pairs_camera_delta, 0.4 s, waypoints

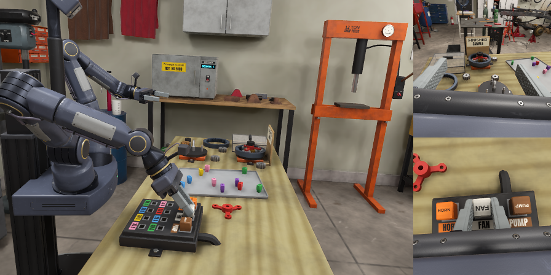R -47 191 861, 57 81 16, -7 24 -97, 27. L -220 -198 1550, 96 18 -21, -25 29 -92, 110. Base. Camera 472, 5 -97 -25

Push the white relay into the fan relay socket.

R: position x=-3 y=+17 z=+4 rotation rx=-0.1 ry=+0.7 rz=+0.8 grip=-26 | base forward=+0 left=+0 turn_left=+0.0
